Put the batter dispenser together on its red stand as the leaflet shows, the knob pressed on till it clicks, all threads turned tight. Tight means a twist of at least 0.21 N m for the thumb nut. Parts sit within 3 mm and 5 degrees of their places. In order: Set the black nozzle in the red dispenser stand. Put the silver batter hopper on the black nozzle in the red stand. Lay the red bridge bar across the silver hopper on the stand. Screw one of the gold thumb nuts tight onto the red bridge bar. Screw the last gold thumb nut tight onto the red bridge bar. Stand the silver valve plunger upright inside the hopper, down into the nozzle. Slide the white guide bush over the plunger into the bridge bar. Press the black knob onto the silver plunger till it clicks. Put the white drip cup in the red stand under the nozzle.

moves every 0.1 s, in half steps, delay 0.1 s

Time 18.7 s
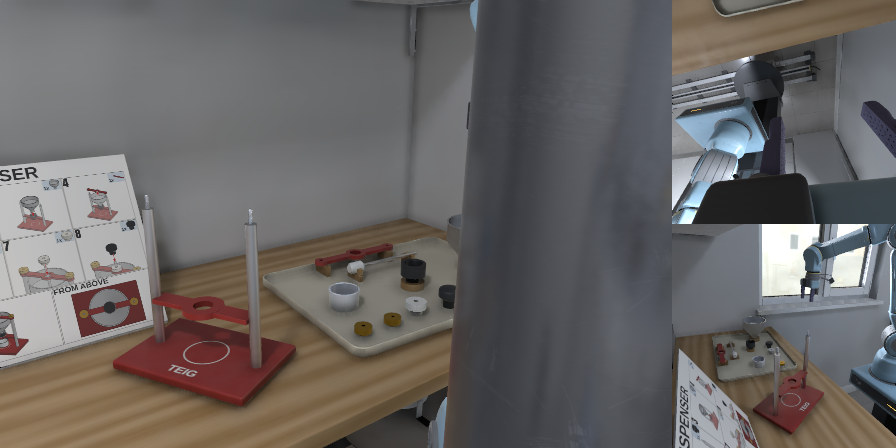C517 R550541430500600501581499559072e533471352

hold
R500494500
R500480500e500482500
R500464500e500464500
R500454500e500456500
R500452500e500458498
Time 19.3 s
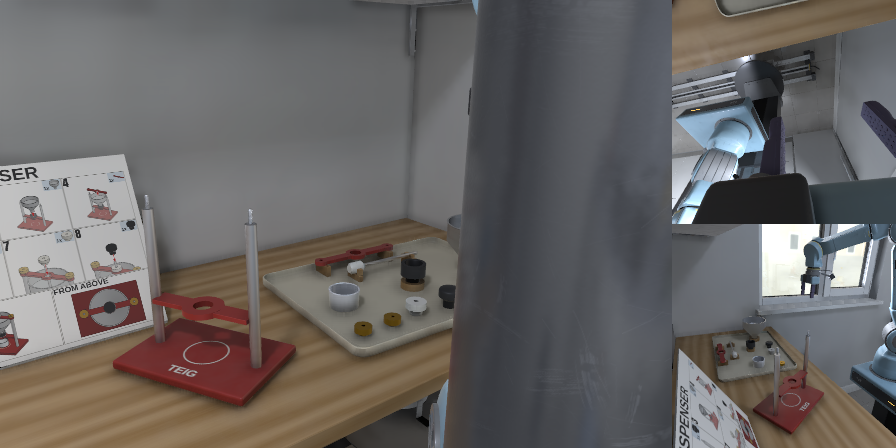C517 R550534430500600501581499559072e533465352

R500456500e500460498
R500462500e500460500
R500478500e499466504
hold
hold
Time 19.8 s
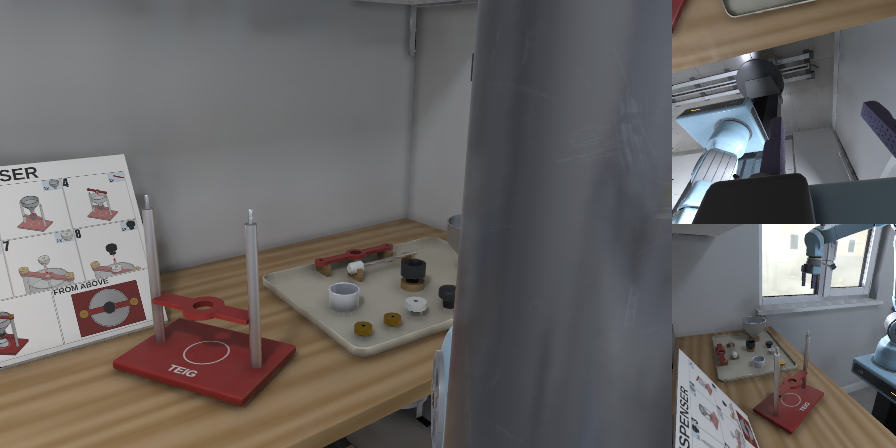C517 R550526430500600500581500559072e533456352

hold
hold
hold
B500497500
B500488500
B500474500
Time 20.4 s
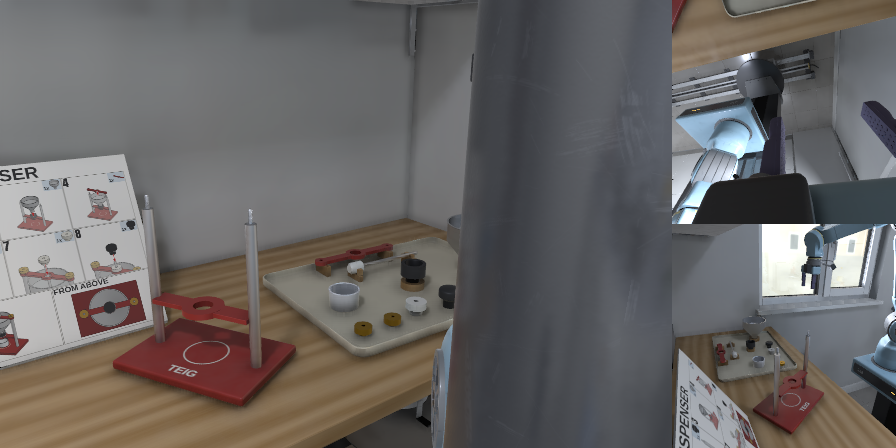C517 R551526430500600501581499559072e535456353

B500461500
B500452499
B500445499
B500442499
B500441500
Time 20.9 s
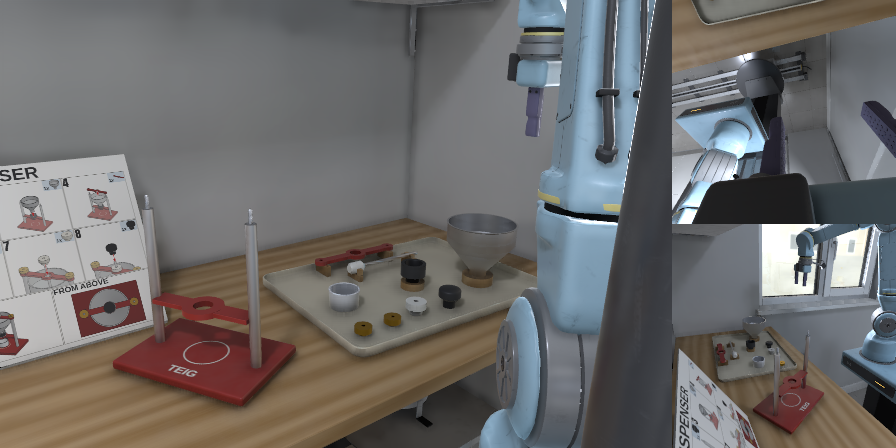C517 R571526445500600501581499559072e556456369

B500446500
B500452499
B500461499
B500471500
B500485500
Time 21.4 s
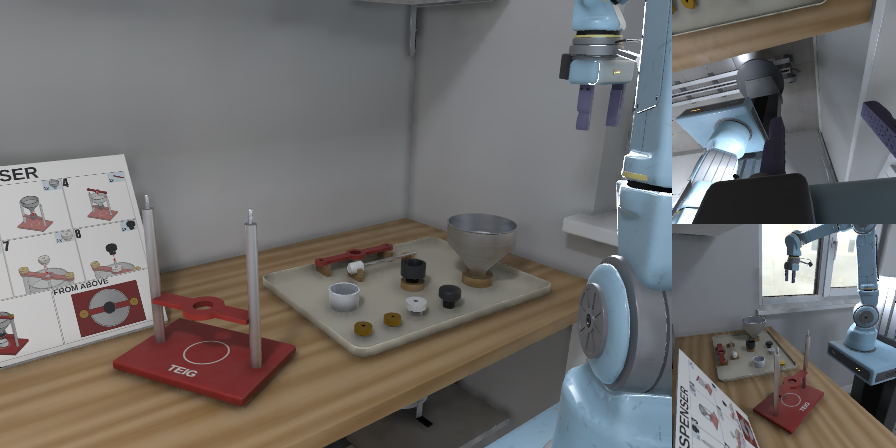C517 R593526460500600500581500559072e576456383

hold
hold
hold
hold
hold
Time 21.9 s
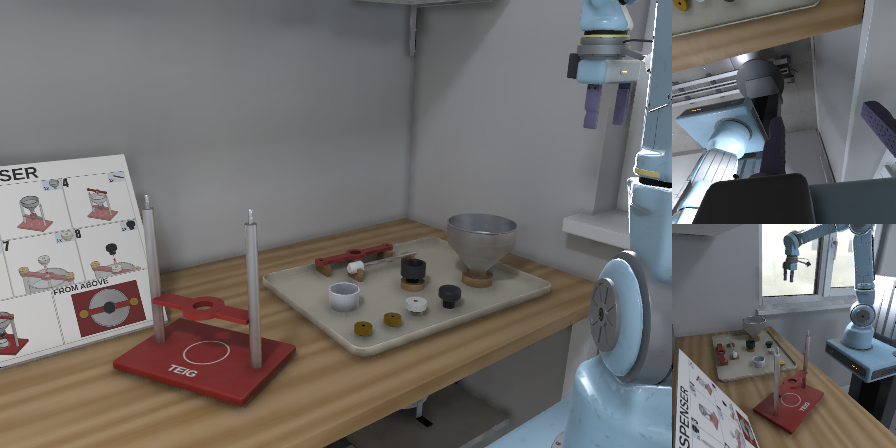C517 R594526461500600500581500559072e577456384

hold
R480498499500498500489
R456498499500496500500
R423496500500492500500
R401494501500490500500
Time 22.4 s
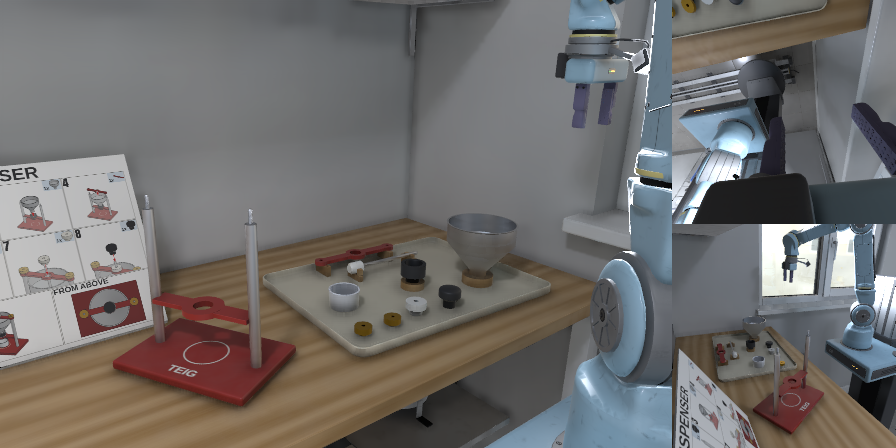C517 R585526462500600501579500561061e575456383

R383492498500490500500
R375494499500488500500
R374502505500488500500
R375516511500486500500
R389544523500484502500
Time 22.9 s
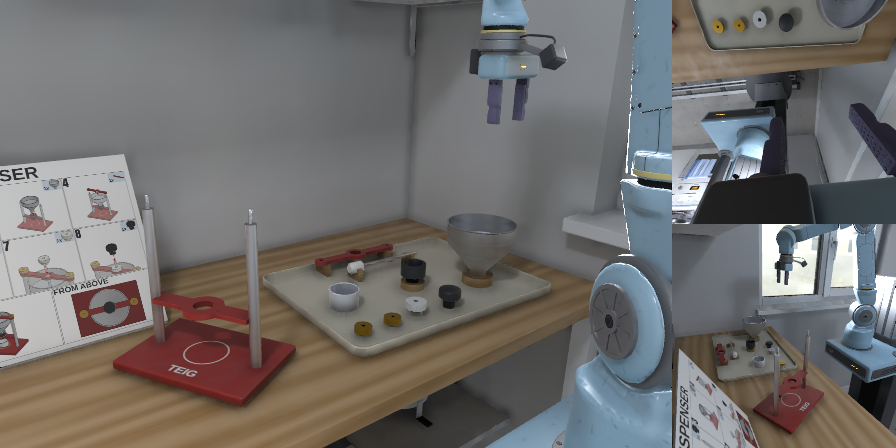C517 R551526463501600501571499570061e570456386

R405572536500484502500
R438596547498484500500
R466610551500486500500
R487618555500488502500
R500618555500488502500
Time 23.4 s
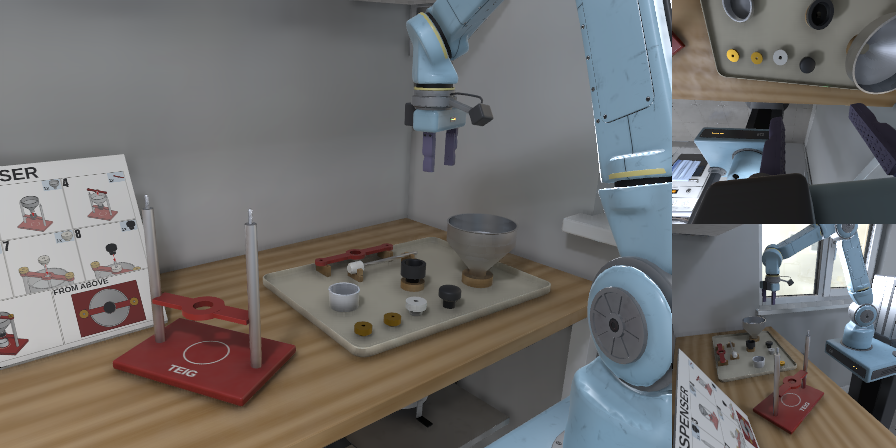C517 R536552475500600499561500580061e563464408

R503618557502488500500
R506618556502488500500
R506614554502488500500
R505602549502490500500
R505576535502494500500
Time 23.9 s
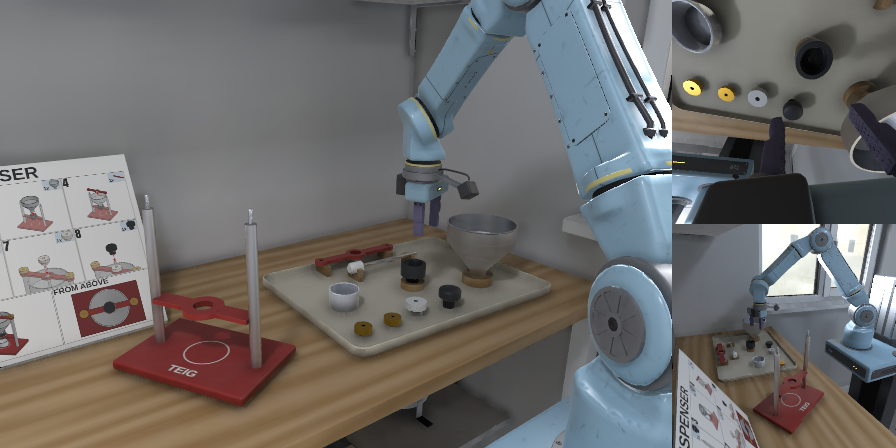C517 R536582490500600500551500586061e559480431

R506552525500496500500
R506524513
hold
R500500500502500500500
hold
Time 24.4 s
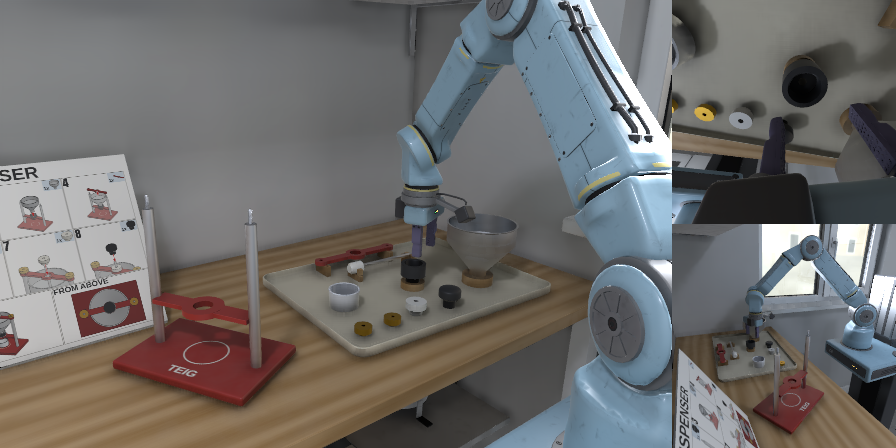C517 R536589493500600500550500587061e559485436

hold
R495506503
R489514506
R483524507
R483532507
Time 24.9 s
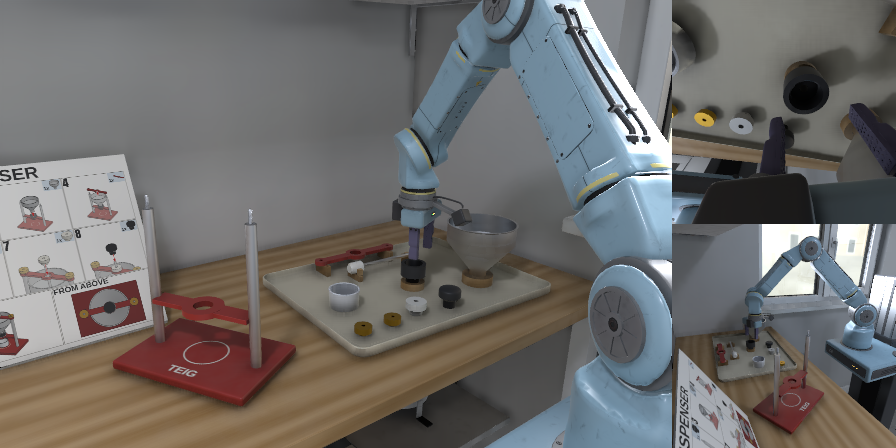C517 R534592494500600500549500587061e557487438

R489538506
R495544505500500500495
R501532504
R503516505
hold
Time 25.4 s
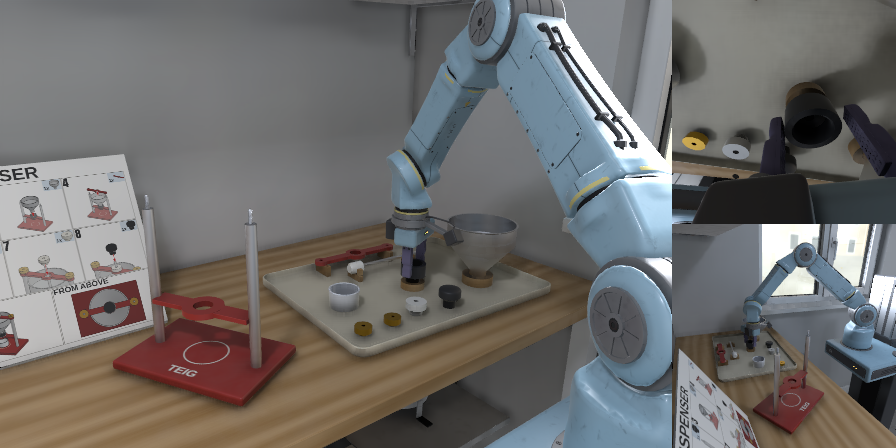C517 R533601496500600500549500587056e555492442

hold
R500500500500500500460
R500500500500500500460
R500500500500500500460
R500500500500500500490
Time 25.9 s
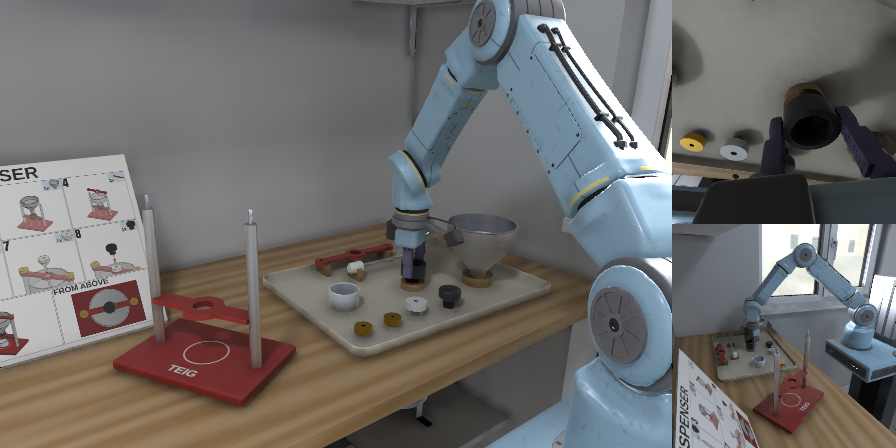C517 R533601496500600500549500587047e555492442

R500500500500500500490
R500500500500500500490
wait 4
R500482500
R496462497500498500500
R478446484500484500500
R455442467500466500500
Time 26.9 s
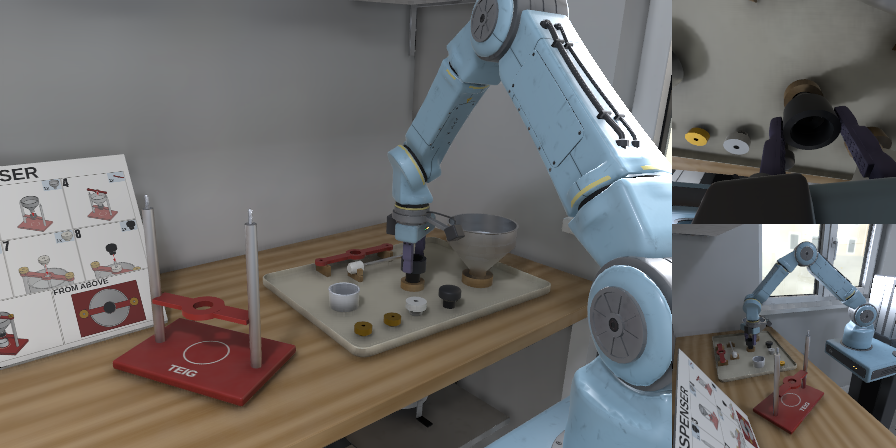C517 R532595495500600500548500588047e556488439

R433442451500450500500
R420446441500440500500
R413448436500436500500
R411452436498438500500
R409456433498436500500
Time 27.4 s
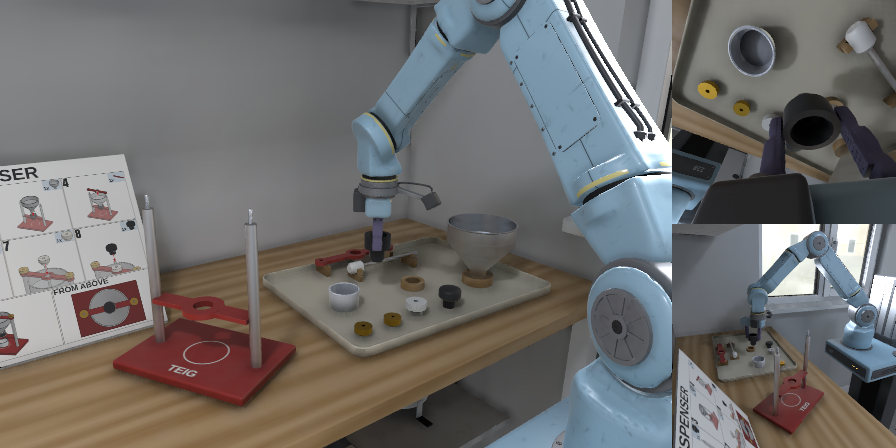C517 R512580481500600501498499600047e550480428

R409464433500436500500
R409474433500436500500
R409482435500436500500
R405490433500436502500
R407496433500438502500
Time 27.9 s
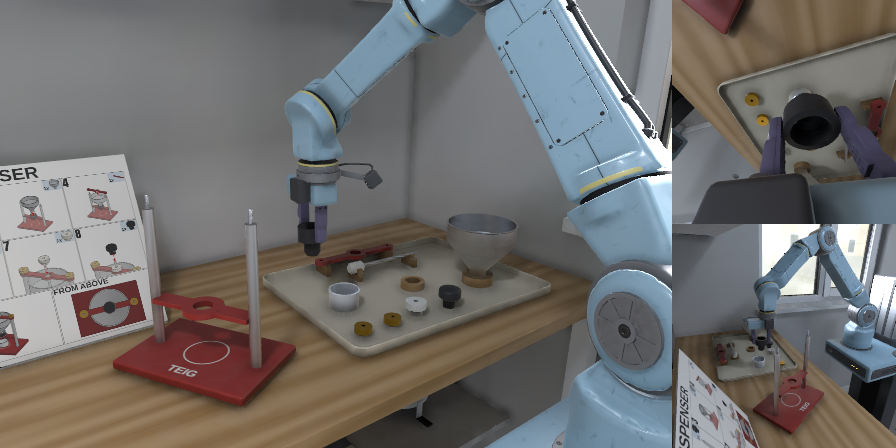C517 R486572463500600501440500580047e541478423

R413504436500442500500
R420506443500448500500
R440506456498460500500
R462504472500474500500
R482504485500486502500
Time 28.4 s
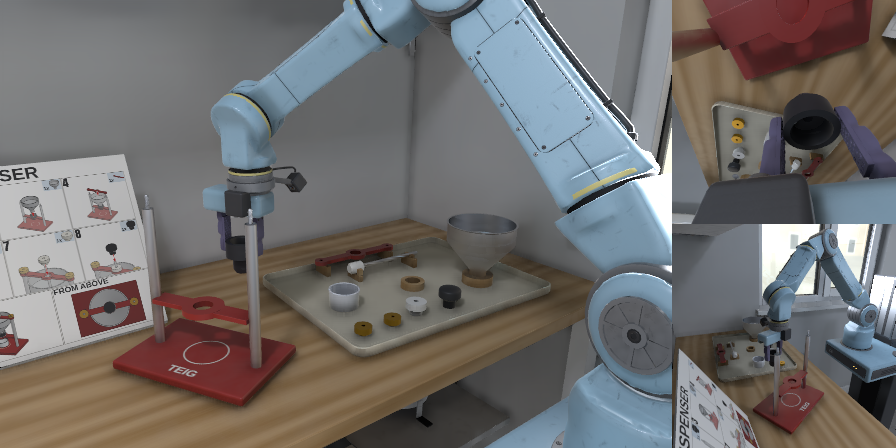C517 R466573449501600500411500546047e532482422

R493500495500496502500
hold
hold
R494502485
R486504470
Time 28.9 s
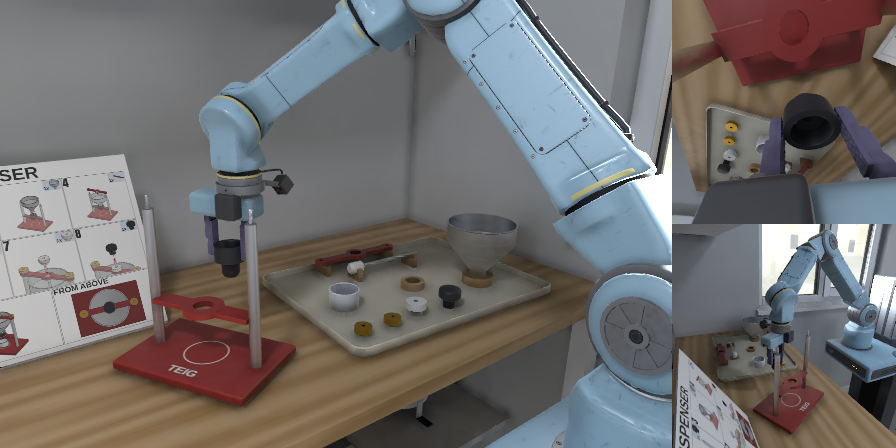C517 R464574447500600500409500540047e531483422

R479506452
R474508443502500500500
R476510446e480502485
R481512455
R488516474
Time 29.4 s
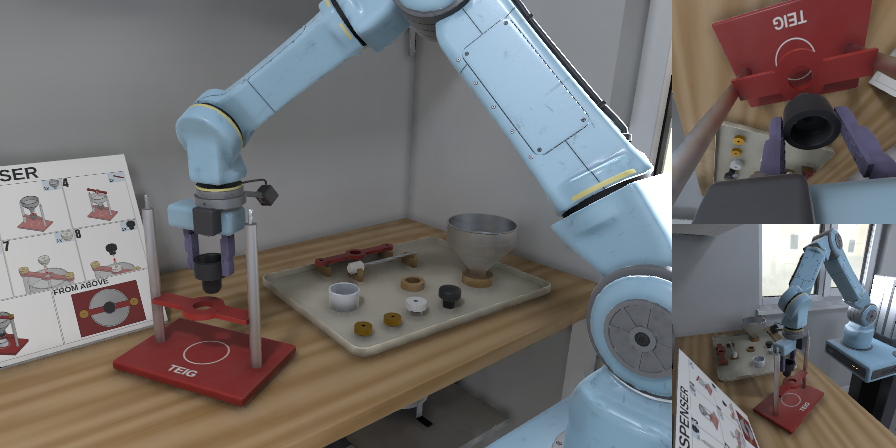C517 R458576435500600501409499541047e526483418

R494520487
R498522498
R500524500
R500524500
R500524500
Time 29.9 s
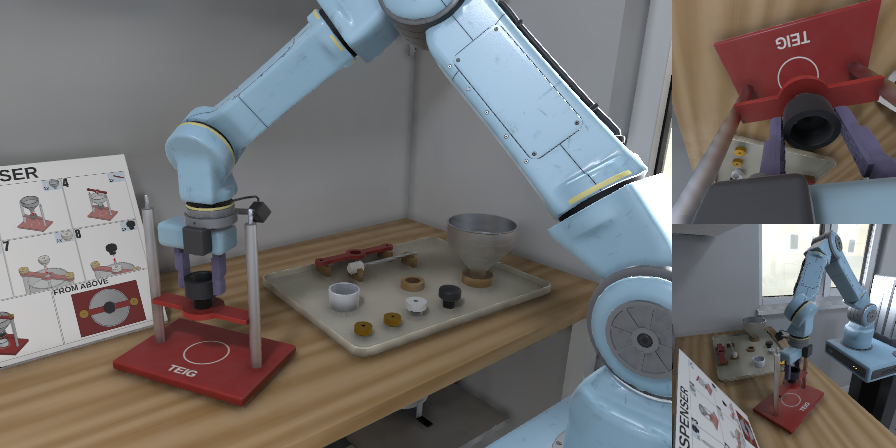C517 R456581431500600501409499540047e523485418

R500518500
R500512500
hold
R500502500
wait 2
R500502500500500500510
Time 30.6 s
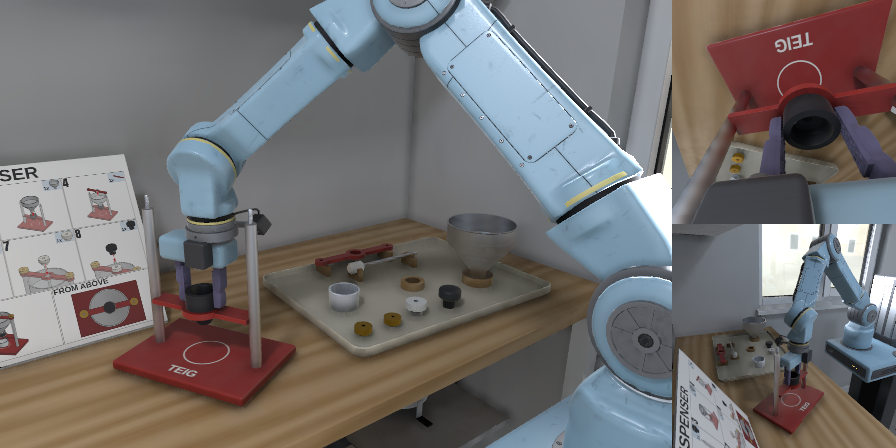C517 R456585431500600501409499541047e522487419

hold
hold
hold
hold
hold
R502484498
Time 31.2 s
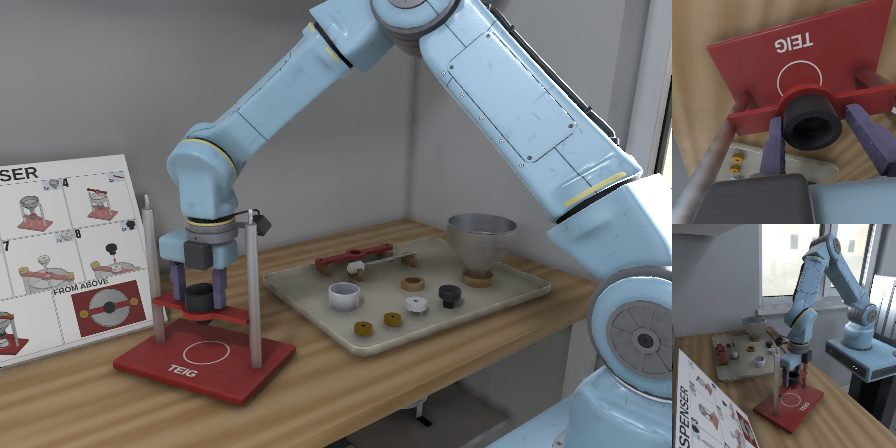C517 R456585431500600501409499541057e522487419

R508466503
R514452524
R525446548500500500463
R550454566500508500500
R576468572500518500500
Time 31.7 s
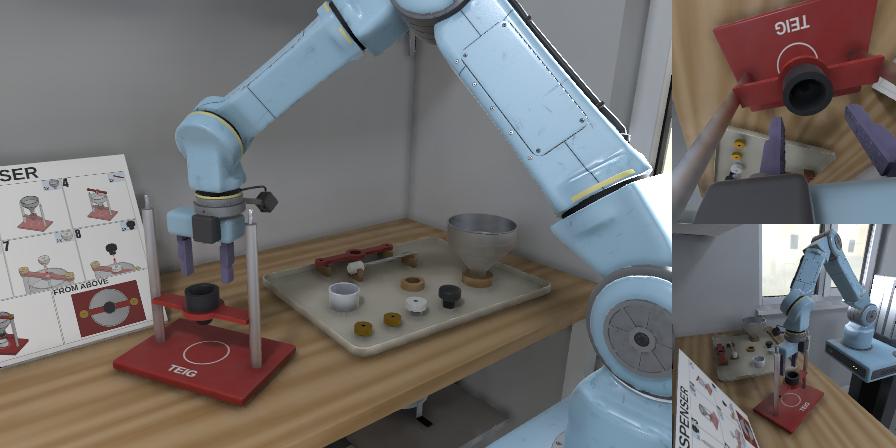C517 R461575438499600501409499541054e530481419

R599482568500528500500
R611488556500532498500
R614490550498534498500
R610490549498534500500
R612492550500534500500
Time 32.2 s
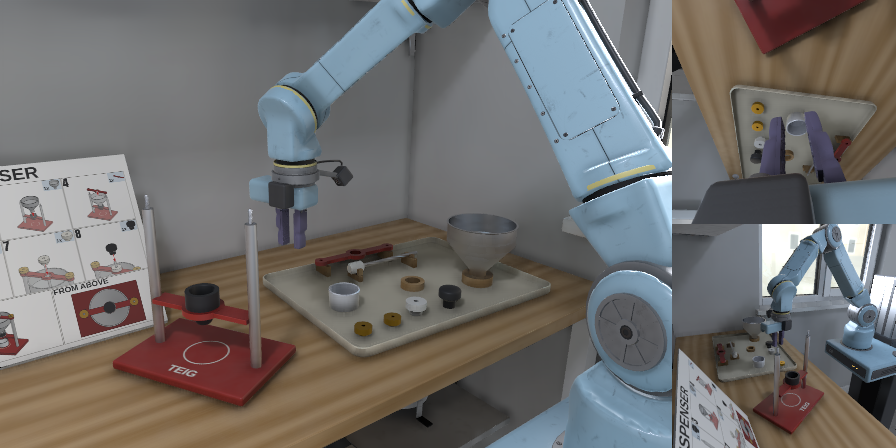C517 R486570453500600501422500562020e545474419

R614492550500536500500
R612494548500534500500
R614496550500534498500
R614496550498534498500
R614500550498534500500
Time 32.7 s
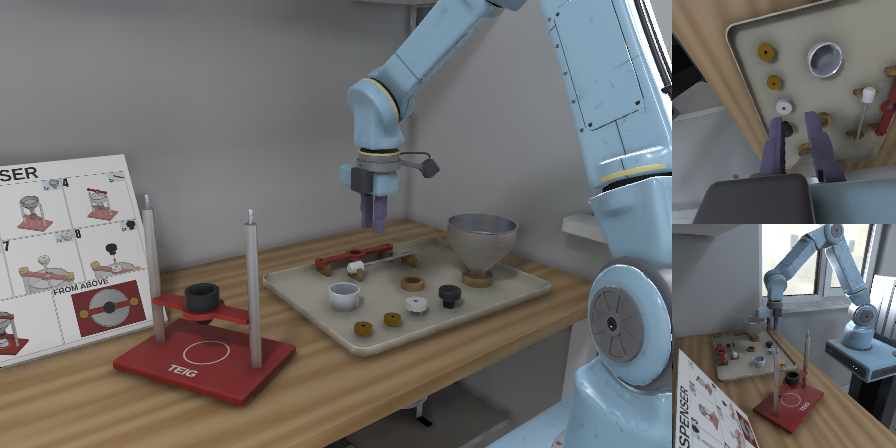C517 R518568466500600501446499584020e561469416

R615504552500536500500
R612504550500534500500
R612506550500534500500
R612508550500534500500
R604506546500532500500
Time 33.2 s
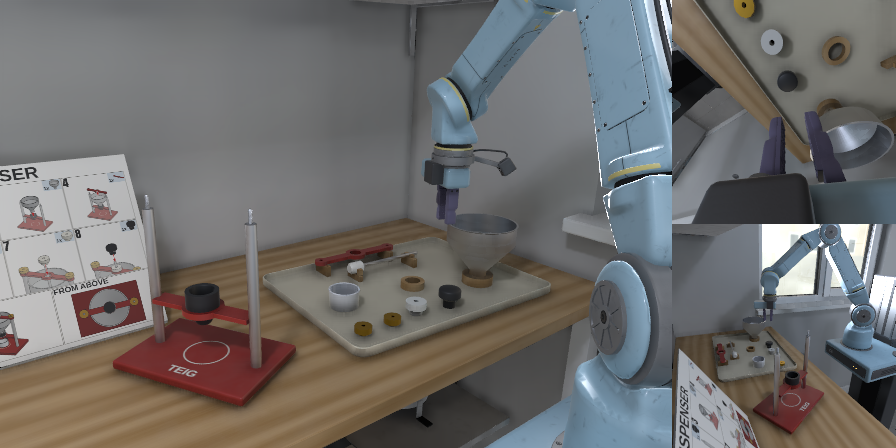C517 R553569481500600500480500598020e575470420

R595506543500530500500
R572506531500522498500
R547504521500514498500
R523502510
hold
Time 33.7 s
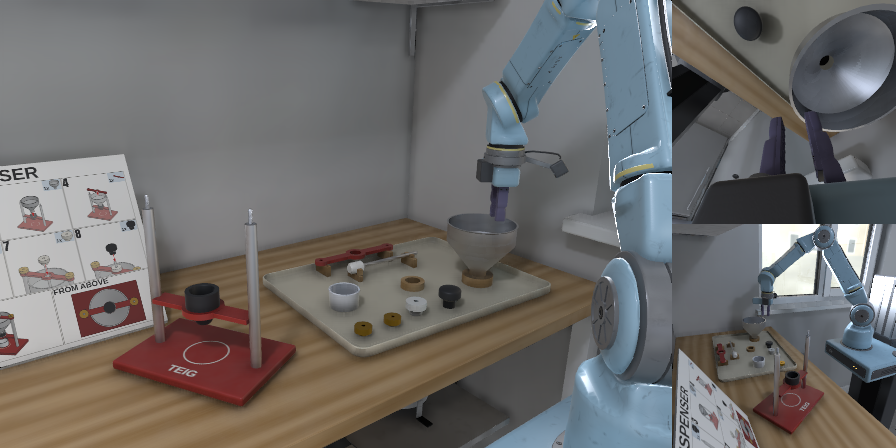C517 R573571489500600500501500600020e582473423

hold
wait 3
R498500500
hold
hold
hold
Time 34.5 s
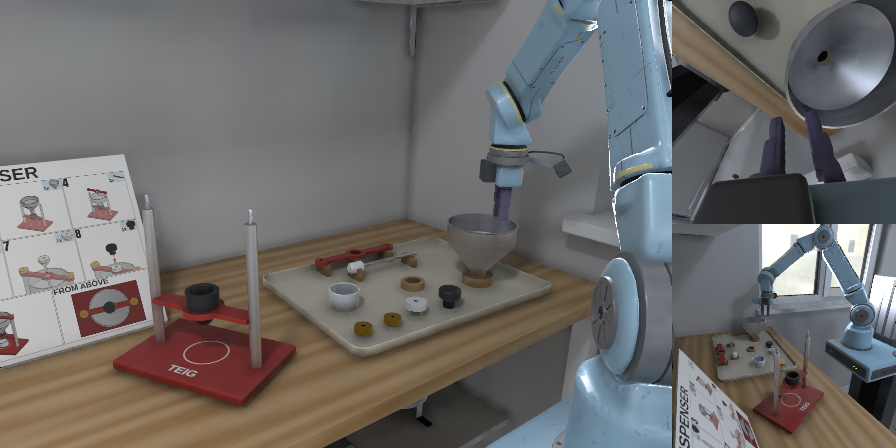C517 R573571489500600500501500600020e581473423

R494506501
R490514502
R484524502
R482530501502502500500
R488536502
R496540501500500500500
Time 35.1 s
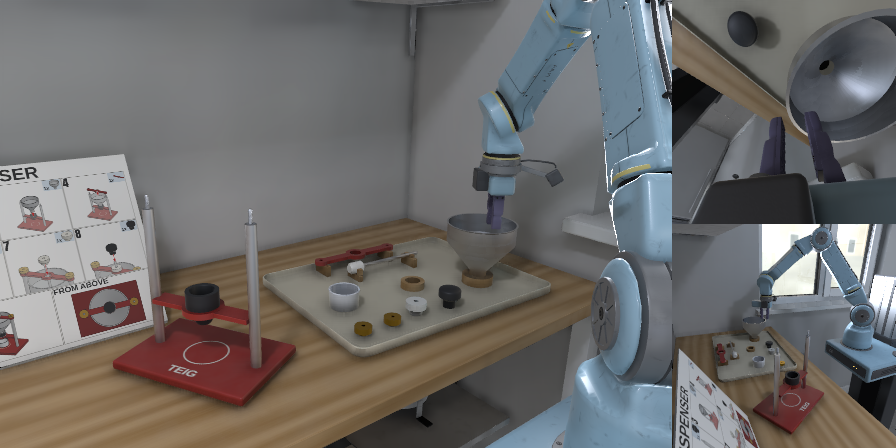C517 R569575490500600500501500600020e580475426

R502536502
R500526502500500500494
R499516504
R501510506
R501504506
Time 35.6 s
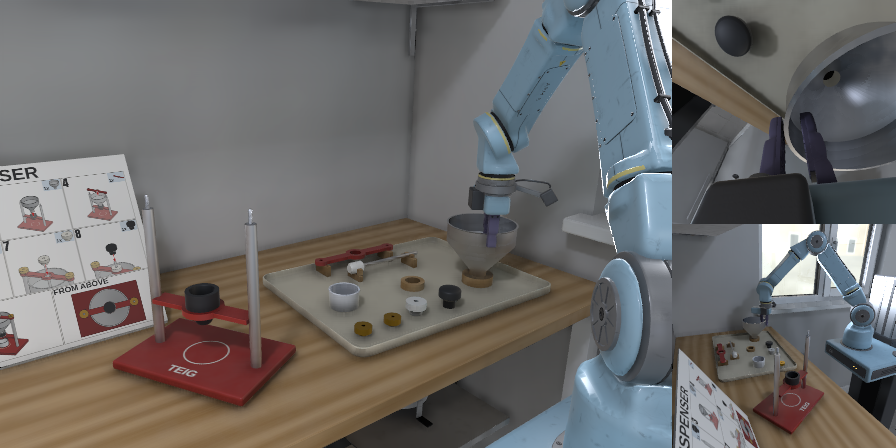C517 R569584491500600500501500600014e580479431

hold
hold
R500500500500500500486
hold
hold
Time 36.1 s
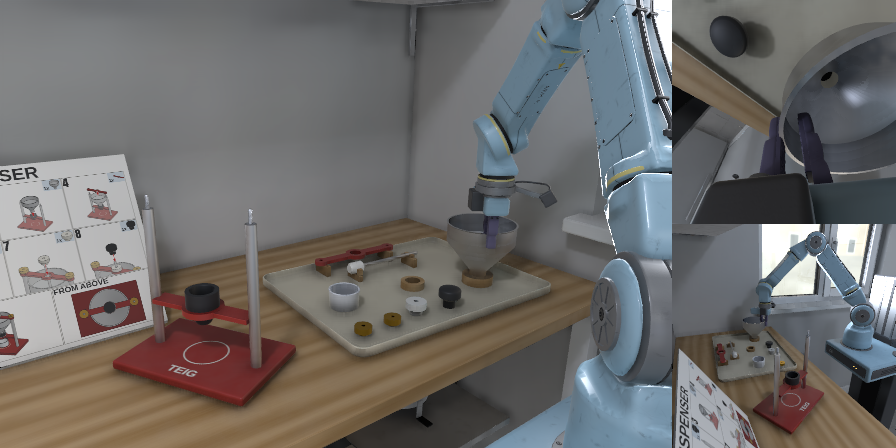C517 R569584491500600500501500600011e580479431

hold
hold
hold
R500480500
R496458497
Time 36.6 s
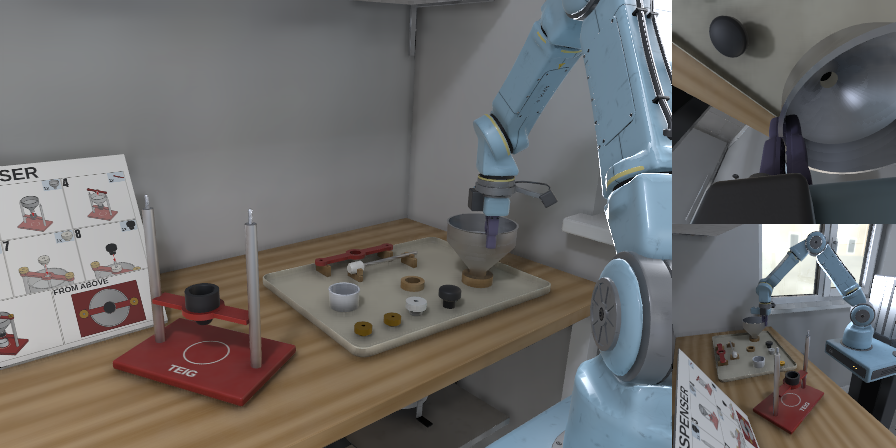C517 R569584491500600500501500600003e580479431

R479442491502504500500
R454434483502508500500
R422436470500514500500
R401442460500518500500
R389448457500518500500
